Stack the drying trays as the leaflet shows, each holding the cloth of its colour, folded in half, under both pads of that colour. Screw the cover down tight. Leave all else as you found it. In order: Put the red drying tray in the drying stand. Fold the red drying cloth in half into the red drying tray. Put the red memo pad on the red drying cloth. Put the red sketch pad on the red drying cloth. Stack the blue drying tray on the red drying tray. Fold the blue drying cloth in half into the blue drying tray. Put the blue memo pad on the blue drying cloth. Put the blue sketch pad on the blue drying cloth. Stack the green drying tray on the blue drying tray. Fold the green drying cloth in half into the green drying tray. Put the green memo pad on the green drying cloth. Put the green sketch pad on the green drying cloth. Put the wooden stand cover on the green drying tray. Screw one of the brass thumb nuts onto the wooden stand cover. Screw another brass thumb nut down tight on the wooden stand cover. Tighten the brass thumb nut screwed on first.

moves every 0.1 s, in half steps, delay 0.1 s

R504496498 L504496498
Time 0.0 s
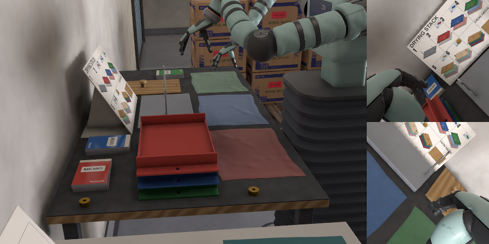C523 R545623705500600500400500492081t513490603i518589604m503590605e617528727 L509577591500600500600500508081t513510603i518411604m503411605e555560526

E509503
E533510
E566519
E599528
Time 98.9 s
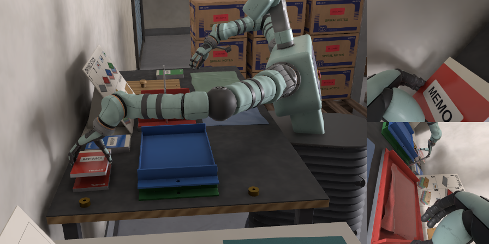C523 R510617685458591497447473419030t512518604i518561605m503561605e600579747 L427640510500600500600500507081t513516601i518407603m504408604e524593503

hold
hold
L507488503
L512478507500504500500
L518462510500508500500
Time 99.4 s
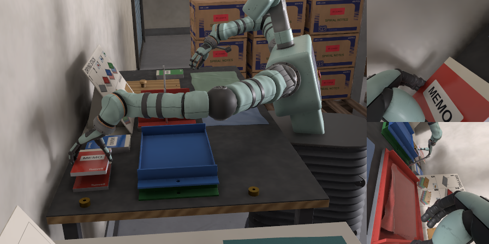C523 R510617685458591497447473419030t512518604i518561605m503561605e600579747 L428638511500600500600500506081t513516601i518407603m504408604e525592502

L524450511500510500500
L529438515501512502500
L531430518501514502500
L534426519500514500500
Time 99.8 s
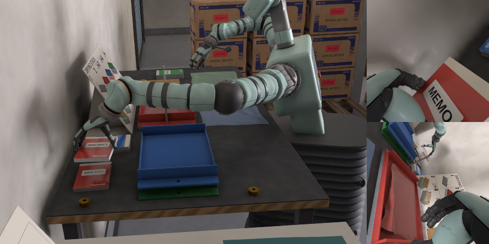C523 R510617685458591497447473419030t512518604i518561605m503561605e600579747 L434626514499600500600501497081t513516601i518407603m504408604e530586499

L535428521500516500500
L534438528500520500500
L535446537500522500500
L537458547502526499500
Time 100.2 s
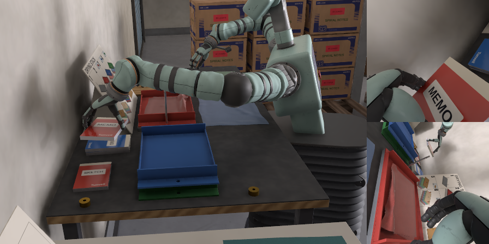C523 R510617685458591497447473419030t512518604i518561605m503561605e600579747 L441613520499600500598501483081t513516601i518407603m504408604e535581498

L540468555502530499500
L541474559499532498500
L540478562500532500500
L539480565502532499500
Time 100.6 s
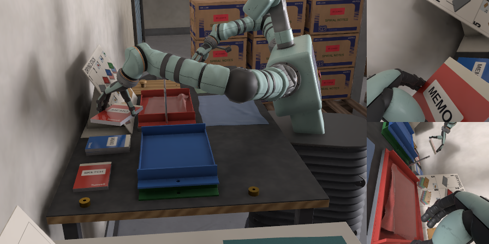C523 R510617685458591497447473419030t512518604i518561605m503561605e600579747 L449608533499600499592501460081t513516601i518407603m504408604e537578497

L539480565502534499500
L539478565500534500500
L540478567500534500500e490496506
L540480567502534499500i499511504
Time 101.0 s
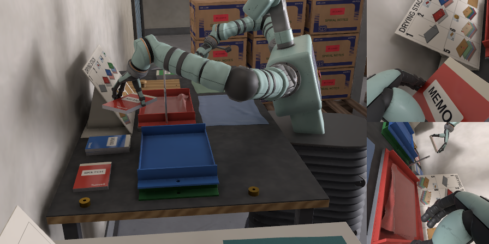C523 R510617685458591497447473419030t512518604i518561605m503561605e600579747 L457604547499600499579500438081t513516601i518407603m504408604e537577497

L539480568502532499500
L536484574502532499500
L530486580502530499500
L526490585500528500500
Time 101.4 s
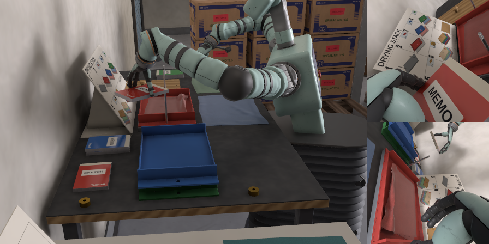C523 R510617685458591497447473419030t512518604i518561605m503561605e600579747 L464601563500600500562500421081t513516601i517406602m504408604e532579500

L523494592500526500500
L521496596500526500500
L519496597502524499500
L521496599502524499500
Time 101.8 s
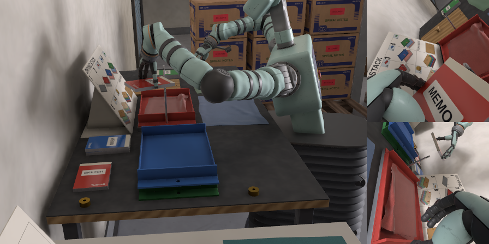C523 R510617685458591497447473419030t512518604i518561605m503561605e600579747 L468601584500600500545500411081t513516601i517407602m504408604e519583509

L519494597501524502500
L519494597501524502500
L521496596502524499500
L521498596502524499500
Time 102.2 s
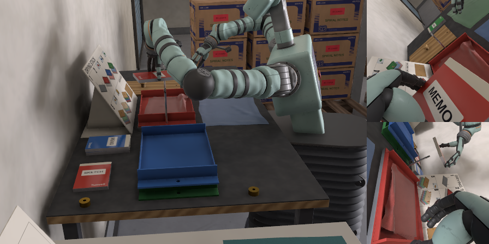C523 R510617686458591497447473419030t512518604i518561605m503561605e600579747 L472600606500600500528500404081t513516601i517407602m504408604e508585524

L518500595501524502500
L515506590501520502500
L514514584501516502500
L509524577503512501500
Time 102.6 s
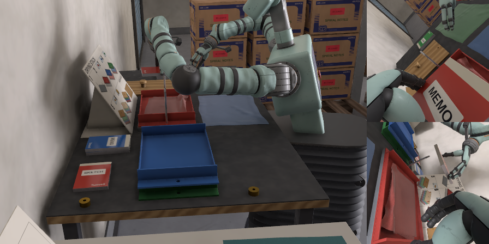C523 R510617686458591497447473419030t512518604i518561605m503561605e600579747 L475603627500600499512499401081t513516601i517407602m504408604e500587541

L504532573503508501500
L502538570501506502500
L501540568501504502500
L501542564500504500500
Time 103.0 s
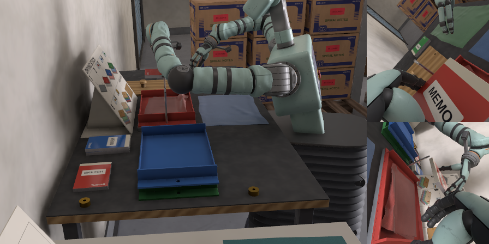C523 R510617686458591497447473420030t512518604i518561605m503561605e600579747 L476611643500600499507499400081t513516601i517407602m504408604e497592555

L500542559503504501500
L499544550503502501500
L499546539501502502500
L499548524t499486503i500510503m501510502
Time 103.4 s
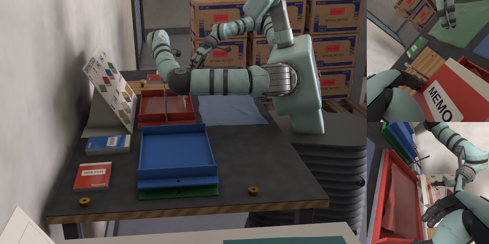C523 R510617686458590497447473420030t512518604i518561605m503561605e600579747 L475622656500600500504500400081t513516601i517407602m504408604e497597566

L500548514
L499550510
L501550509
L500544507
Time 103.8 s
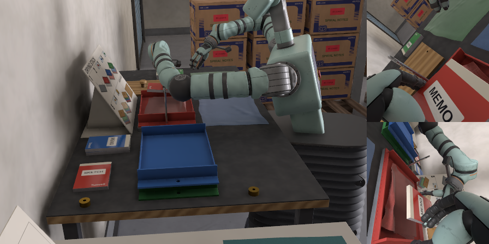C523 R510617686458590497447473420030t512518604i518561605m503561605e600579747 L475634659500600500504500400081t513515601i518407603m504408605e498604568

L502536506
L502524503
L501512502
L502504499
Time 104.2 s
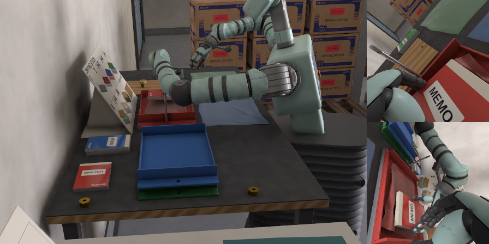C523 R510617686458590497447473420030t512518604i518561605m503561605e600579747 L475640661500600500504500400081t513515601i518407603m504408605e498608569

hold
hold
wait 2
L501496494
hold
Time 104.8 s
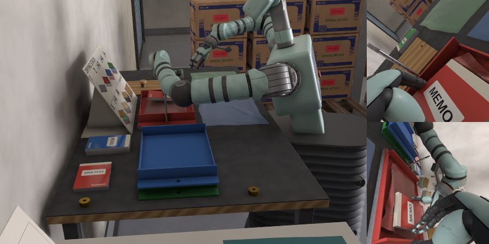C523 R510617686458590497447473420030t512518604i518561605m503561605e600579747 L475641660499600500504500400081t513515601i518407603m504408605e498608569

hold
hold
Le497482499
Le494454494
Le494440494
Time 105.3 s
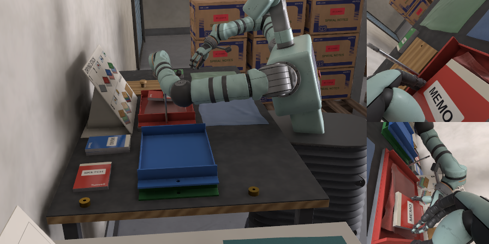C523 R510617686458590497447473420030t512518604i518561605m503561605e600579747 L475641660499600500504500400081t513515601i518407603m504408605e497604568

Le497438499
Le500438504
Le503440508
L502496496e505446511
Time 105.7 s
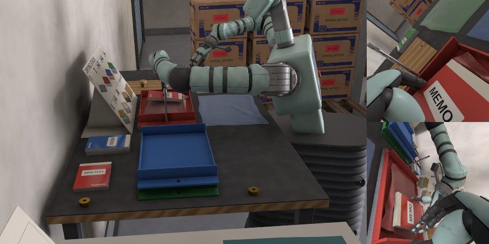C523 R510617686458590497447473420030t512518604i518561605m503561605e600579747 L475641660499600500504500400081t513515601i518407603m504408605e497589568

Le504466509
hold
hold
hold
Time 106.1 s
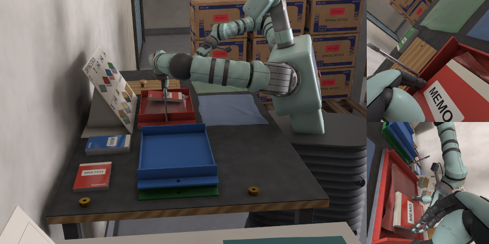C523 R510617686458590497447473420030t512518604i518561605m503561605e600579747 L475641660499600500504500400081t513515601i518407602m504408605e498584568

hold
hold
L502500499
L501502497
L502504496
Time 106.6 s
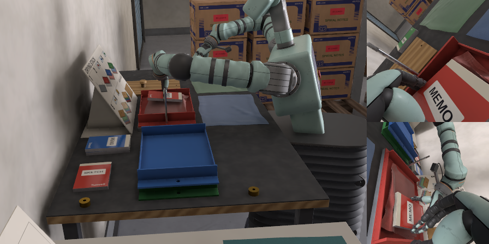C523 R510617686458590497447473420030t512518604i518561605m503561605e600579747 L475641660499600500504500400081t513515601i518407602m504408605e498585569

L502506496
L503508498
L503508498t500486503i499509503
L502508496
